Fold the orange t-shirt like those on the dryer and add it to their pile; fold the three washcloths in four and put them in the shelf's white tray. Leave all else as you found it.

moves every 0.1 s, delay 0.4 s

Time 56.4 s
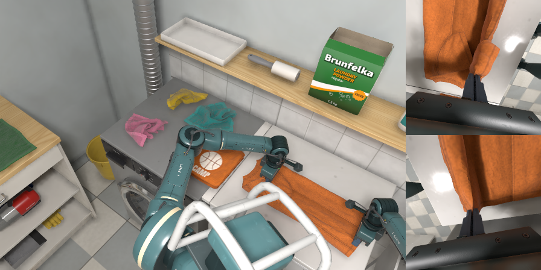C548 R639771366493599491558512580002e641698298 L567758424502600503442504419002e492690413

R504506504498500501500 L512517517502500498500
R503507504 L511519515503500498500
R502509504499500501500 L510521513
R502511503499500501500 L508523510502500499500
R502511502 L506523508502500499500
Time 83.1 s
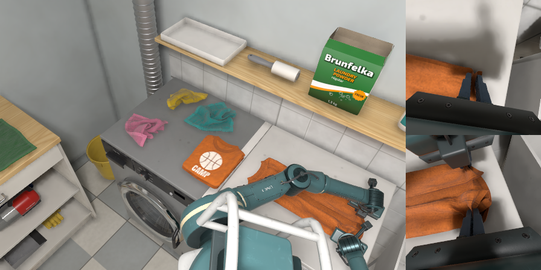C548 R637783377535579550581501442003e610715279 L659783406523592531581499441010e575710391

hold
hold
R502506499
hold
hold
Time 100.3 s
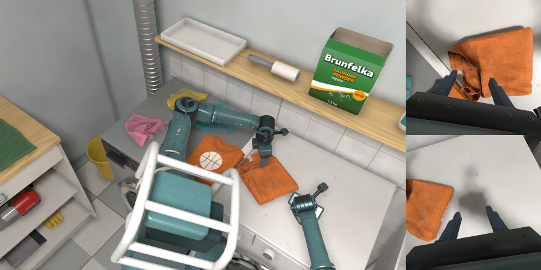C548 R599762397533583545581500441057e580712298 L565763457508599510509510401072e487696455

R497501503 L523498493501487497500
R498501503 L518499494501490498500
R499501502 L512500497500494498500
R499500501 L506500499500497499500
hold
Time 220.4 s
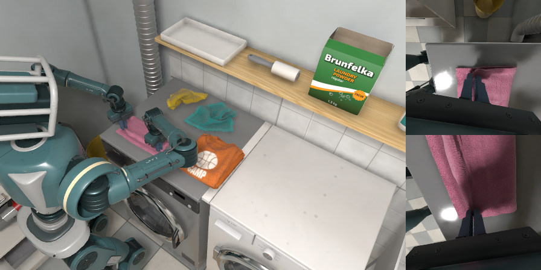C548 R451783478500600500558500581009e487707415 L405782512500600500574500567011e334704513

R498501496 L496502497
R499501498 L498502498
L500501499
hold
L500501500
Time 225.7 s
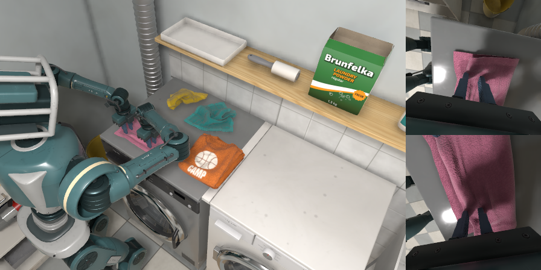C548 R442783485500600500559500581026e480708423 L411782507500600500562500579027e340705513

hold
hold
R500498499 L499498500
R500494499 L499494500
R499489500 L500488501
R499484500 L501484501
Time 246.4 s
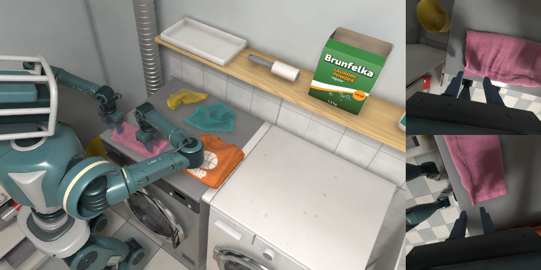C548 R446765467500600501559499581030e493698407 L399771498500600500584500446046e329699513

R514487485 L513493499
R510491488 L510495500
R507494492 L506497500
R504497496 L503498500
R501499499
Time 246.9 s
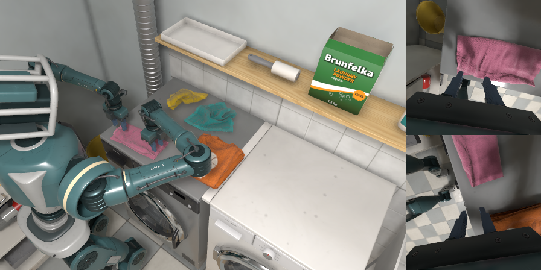C548 R455754457500600501559500581030e499692396 L407765498500600500584500446046e335696514

hold
hold
L503502499499500500504
L506503498
L511505496500499500500
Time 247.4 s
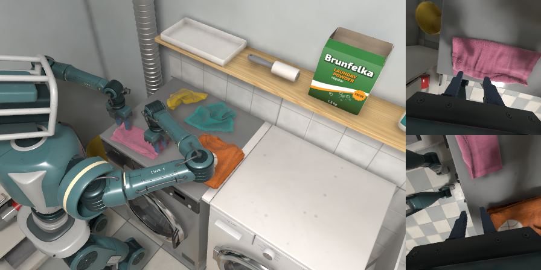C548 R459751453500600500559500581030e500691391 L410763498500600500584500446046e338696514

L515508494
L516511494500498500500
L516512494500498500500
L516514495500498500500
L515516496500498500500
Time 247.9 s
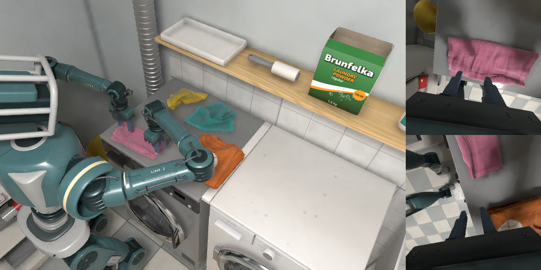C548 R459751453500600500559500581030e500691391 L414765496500600500584500446050e341697513

L513518497500498500500
L510519498
L508520499500499499500
L506518500
L503514500500499500500
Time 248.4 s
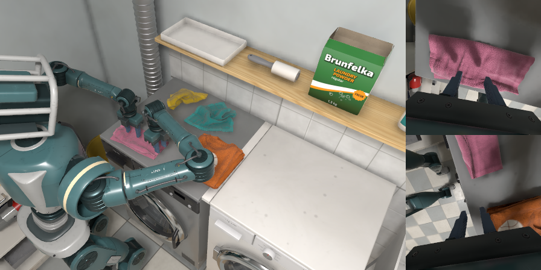C548 R459751453500600500559500581030e500691391 L422773494499600499586500450050e351701512

L502508500
L501504500
hold
hold
hold
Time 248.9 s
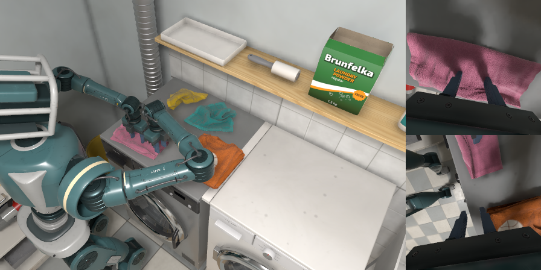C548 R459751453500600500559500581030e500691391 L426782493500600499587500451050e355706510

L500501500
L500503500
L500504500
L500503499
L500503499
hold
L500503500
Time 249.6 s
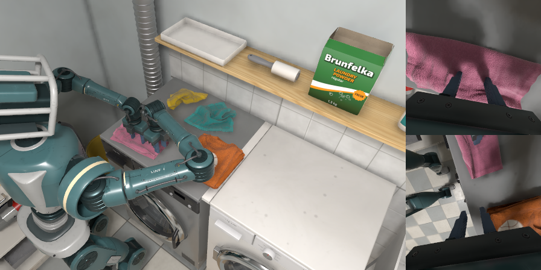C548 R459751453500600500559500581030e500691391 L426783493500600500587500451050e356707510

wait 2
L500503500500500500497
L500503500500500500496
hold
L500503500500500500497
hold
L499502500500500500497
L499503500
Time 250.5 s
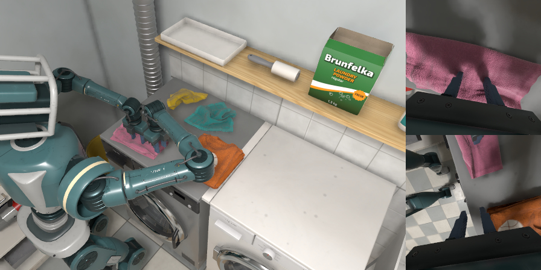C548 R458751453500600500559500581030e500691391 L426783493500600500587500451047e356707510

L500503500499500500497
hold
L499503500500500500497
hold
L499503500500500500497
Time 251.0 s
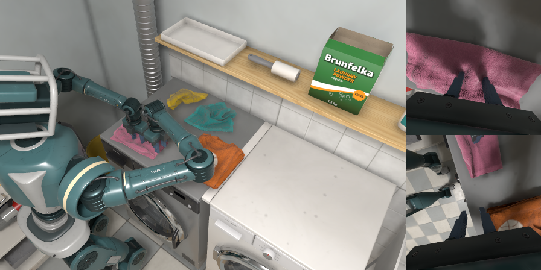C548 R459751453500600500559500581030e500691391 L426783493500600500587500451041e356707510

hold
L500503500500500501497
hold
L500503500500500500497
hold
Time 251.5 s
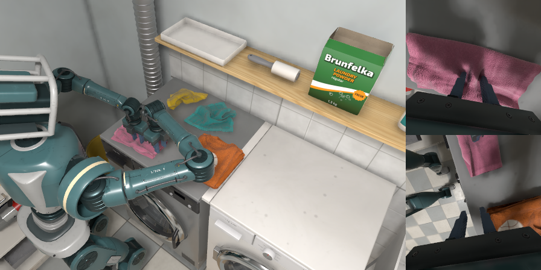C548 R459751453500600500559500581030e500691391 L426783493500600500587500451033e355707510

L499503500500500500497
hold
L499504500499500500497
hold
L499503500500500500497
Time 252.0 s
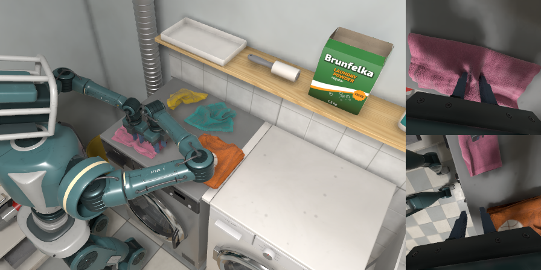C548 R458751453500600500559500581030e500691391 L426783493500600500587500451027e356707510

hold
L500503500500500501497
hold
L499503500500500500497
hold
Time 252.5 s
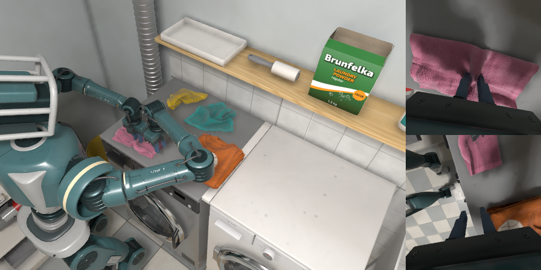C548 R458751453500600500559500581030e500691391 L426783493500600499587499451020e355708510

L499503500500499500497
hold
hold
hold
hold
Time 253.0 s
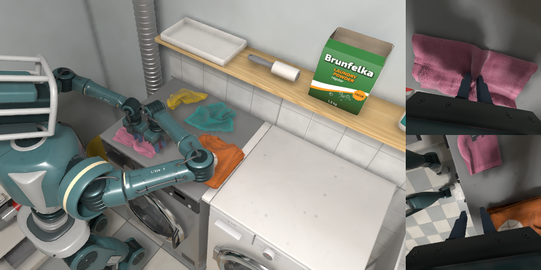C548 R459751453500600500559500581030e500691391 L426783493500600500587500451015e356707510

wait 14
L500497500500500500495
L500493499
L500487499499500501497
L500479500499501501500
L500471501500504500500
L500465502500507500500
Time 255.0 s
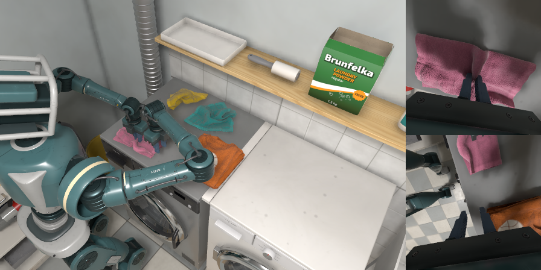C548 R459751453500600500559500581030e500691391 L426782493500600500587500451010e355707510

L501462503500511500497
L502462504500514501500
L504463505500515501500
L505464506501516500500
L504473506503516499500
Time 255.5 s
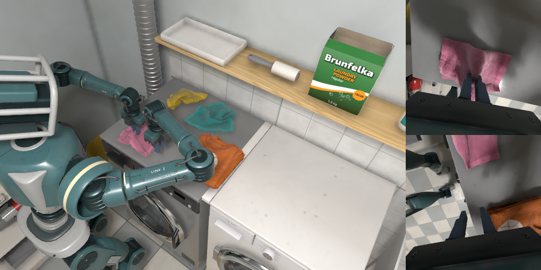C548 R459751453500600500559500581030e500691391 L426767494500600499583500445009e354701511

L503482506506516499500
L504487505507516498500
L505487506507516498500
L505487507507516498500
L506487508507515498500
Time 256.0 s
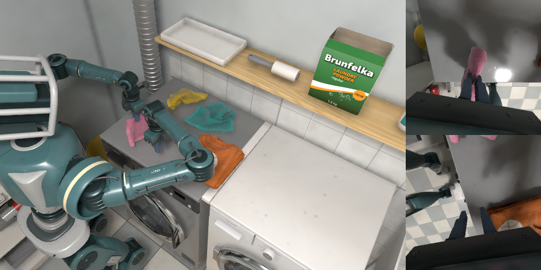C548 R459751453500600500559500581030e500691391 L428750496500600501566501425009e355692511

L506488508507515499500
L506488509507516499500
L507488509507516498500
L507488509506516498497
L507488509506516498500
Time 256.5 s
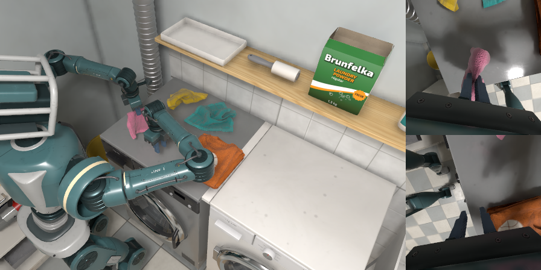C548 R459751453500600500559500581030e500691391 L431742500506599515540511409008e355687511

L507487510507515498500
L506488508508515498500
L506488507509514499500e497490499
L506489508511512499500
L507489508513512500500
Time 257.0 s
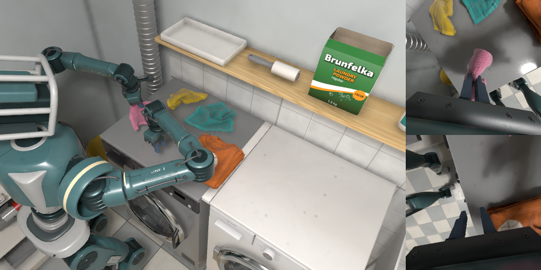C548 R459751453500600500559500581030e500691391 L435736505515596524512522403008e354683510

L507489507513512500500
L507489506513511499500
L507489507513510499500
L507489507513511500500
L508489507513511500500
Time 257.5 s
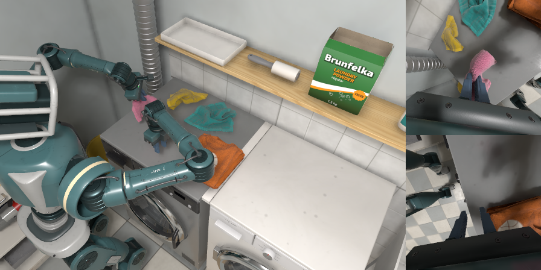C548 R459751453500600500559500581030e500691391 L438729510524589538489541410008e353679510

L508489507513511499500
L508489507513511499500
L507491507513510500500
L506492505511508500500
L506493504509507499500
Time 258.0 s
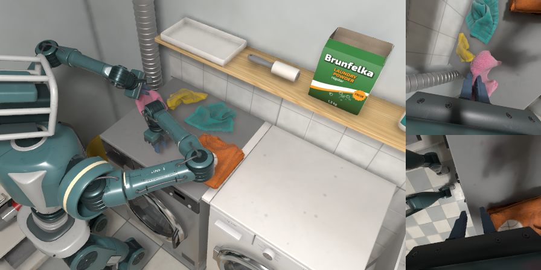C548 R459751453500600500559500581030e500691391 L442723513534578553473562426008e353675509

L504495504506506500500
L502497503504504500500
L502498501
hold
hold
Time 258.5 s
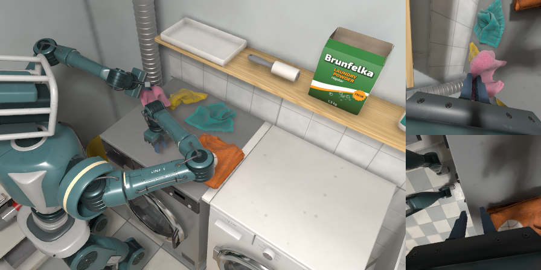C548 R459751453500600500559500581030e500691391 L445719516543567561464574444008e352673509

hold
hold
hold
hold
hold
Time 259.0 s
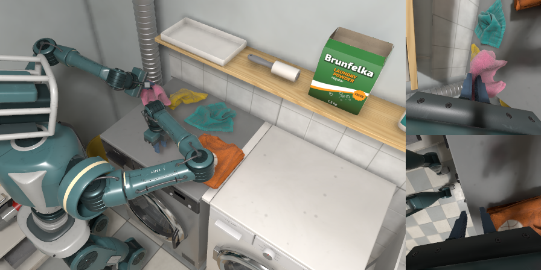C548 R459751453500600500559500581030e500691391 L446718517545565561462576448008e352673509

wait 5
L497501501499498500500
L494503502498496500500
L490506504496493499500
L487508506493491499500
L485510507491489499500
L484510508491487499500
